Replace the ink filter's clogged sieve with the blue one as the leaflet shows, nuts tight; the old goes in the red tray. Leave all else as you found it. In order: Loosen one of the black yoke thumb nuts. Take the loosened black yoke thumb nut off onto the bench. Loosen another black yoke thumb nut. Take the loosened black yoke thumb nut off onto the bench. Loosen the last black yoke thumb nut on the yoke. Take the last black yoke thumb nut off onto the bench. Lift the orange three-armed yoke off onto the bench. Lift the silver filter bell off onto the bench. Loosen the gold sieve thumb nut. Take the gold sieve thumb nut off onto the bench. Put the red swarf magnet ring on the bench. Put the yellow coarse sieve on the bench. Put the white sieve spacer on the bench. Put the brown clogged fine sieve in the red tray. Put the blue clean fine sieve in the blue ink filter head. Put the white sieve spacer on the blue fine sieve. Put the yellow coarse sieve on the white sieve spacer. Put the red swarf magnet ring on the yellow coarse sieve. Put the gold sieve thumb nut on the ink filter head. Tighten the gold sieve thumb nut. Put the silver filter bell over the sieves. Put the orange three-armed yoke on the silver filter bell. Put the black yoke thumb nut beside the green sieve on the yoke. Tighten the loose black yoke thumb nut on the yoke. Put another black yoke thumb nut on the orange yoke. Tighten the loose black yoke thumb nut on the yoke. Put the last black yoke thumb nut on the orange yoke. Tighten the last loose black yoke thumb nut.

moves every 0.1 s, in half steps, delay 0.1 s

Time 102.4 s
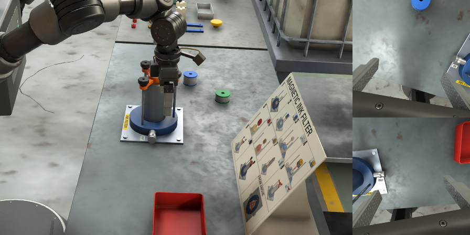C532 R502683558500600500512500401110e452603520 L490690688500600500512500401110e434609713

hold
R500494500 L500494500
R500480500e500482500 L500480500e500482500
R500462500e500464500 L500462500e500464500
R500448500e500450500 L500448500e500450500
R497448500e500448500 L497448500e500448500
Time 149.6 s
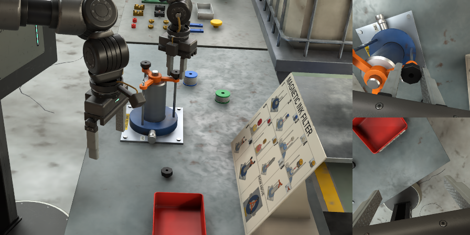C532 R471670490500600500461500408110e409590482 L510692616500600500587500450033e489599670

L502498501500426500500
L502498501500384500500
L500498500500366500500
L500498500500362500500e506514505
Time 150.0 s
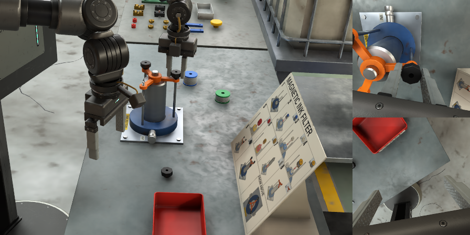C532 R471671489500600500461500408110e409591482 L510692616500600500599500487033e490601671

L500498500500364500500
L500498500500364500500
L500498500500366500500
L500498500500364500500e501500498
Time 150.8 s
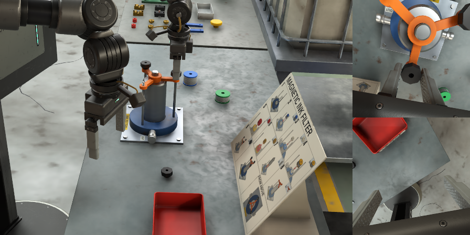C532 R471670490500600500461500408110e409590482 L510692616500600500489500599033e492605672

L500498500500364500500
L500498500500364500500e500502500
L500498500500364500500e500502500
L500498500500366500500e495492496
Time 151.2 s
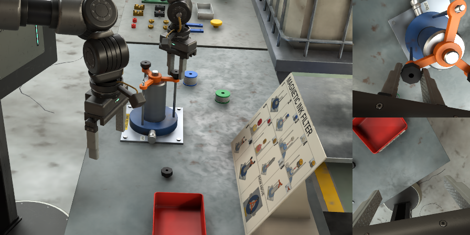C532 R471671490500600500461500408110e409590482 L510692616500600500415500553033e492605672

L500498500500364500500
L500498500500364500500e503504500
L500498500500364500500e497494497
L500498500500364500500e495490496
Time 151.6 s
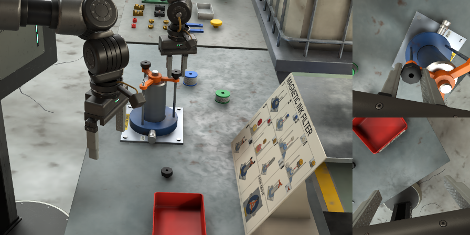C532 R471670490500600500461500408110e409591482 L510692616500600500405500467033e492606673

L500498500500364500500
L500498500500390500500
L500498500500438500500
hold
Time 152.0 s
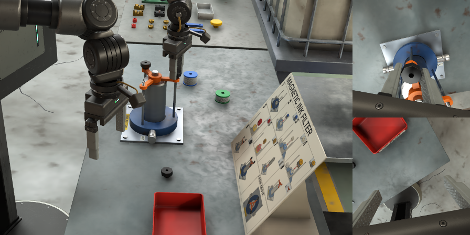C532 R471671490500600500461500408110e409591482 L510692616500600500462500407033e492606673

hold
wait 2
L500500500500500500510
L500500500500500500507
hold
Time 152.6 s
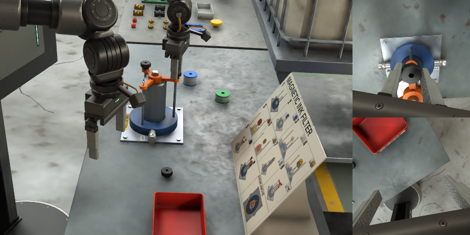C532 R471670490500600500461500408110e409591482 L510692616500600500471500404033e492606673

hold
L500500500500508500500
L500498500500550500500e495488496
L500498500500598500500
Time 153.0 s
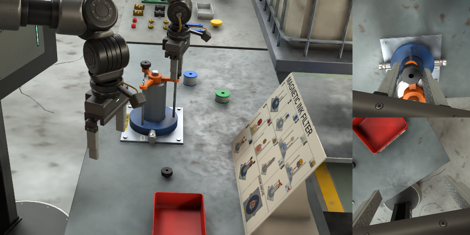C532 R471671490500600500461500408110e409591482 L510692616500600500468500405040e492606673

L500498500500628500500
L500502500500634500500e492484493
L500500500500636500500
L499500502500636500500
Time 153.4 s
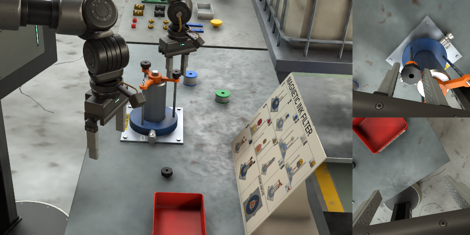C532 R471671490500600500461500408110e409590482 L510692616500600500409500459040e491603672

L499498502500636500500e491482492
L500500500501634498500
L500498500501636498500e500498497
L500500500500636500500
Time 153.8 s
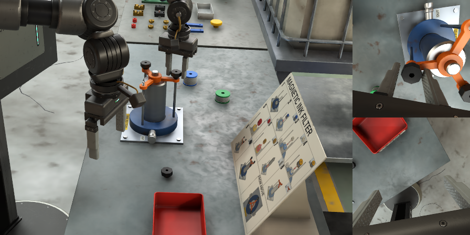C532 R471670490500600500461500408110e409590482 L510692616500600500411500546040e489600671

L502500501500636500500
L500500500500634500500e498500499
L498500499500636500500
L498500499500636500500
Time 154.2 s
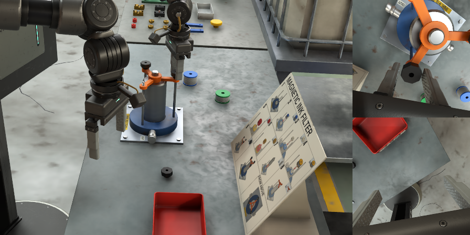C532 R471671490500600500461500408110e409590482 L510692616500600500480500598040e490600671

L500500500500636500500e502500501
L500500503500634500500
L502500501500636500500
L500500500500636500500
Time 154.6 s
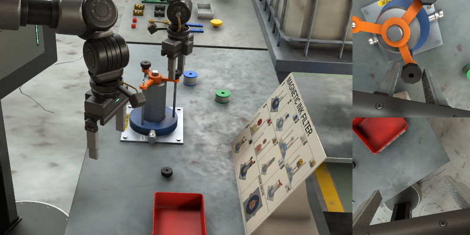C532 R471670490500600500461500408110e409590482 L510692616500600500564500577040e490600671

L498498499500636500500e502506501
L498498499500636500500
L500500500500634500500
L502500501500628500460e502504501
